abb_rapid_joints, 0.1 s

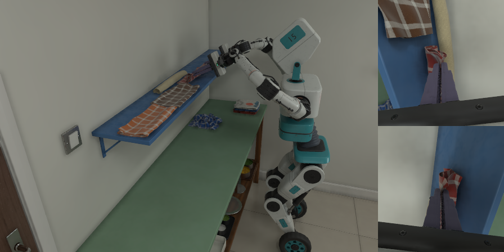R joints 139 10 -102 83 75 -79 -11, 604 -29 500, 90 -9 -43, -43 5 -90, 4. L joints 137 42 -102 95 77 -63 -36, 628 184 500, 90 -10 -43, 42 -5 90, 3. Torso joints 293. Base. Camera 207 1810 999, 25 -86 -44, -96 -26 -4
T_ROB_R: MoveAbsJ [139.4,10.5,-102.1,82.6,75.5,-78.8,-11.2], vmax, fine, tool0;
T_ROB_R: g_MoveTo 3.7;
T_ROB_L: MoveAbsJ [137.3,41.6,-102.3,94.9,77.2,-63.3,-36.3], vmax, fine, tool0;
T_ROB_L: g_MoveTo 3.5;
Set_torso [292.9];
Set_base [0.0,0.0,0.0];

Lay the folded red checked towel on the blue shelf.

T_ROB_R: MoveAbsJ [139.9,11.1,-102.4,87.4,74.7,-80.3,-7.3], vmax, fine, tool0;
T_ROB_R: g_MoveTo 0.0;
T_ROB_L: MoveAbsJ [137.8,44.4,-103.0,100.5,75.3,-63.4,-32.8], vmax, fine, tool0;
T_ROB_L: g_MoveTo 0.0;
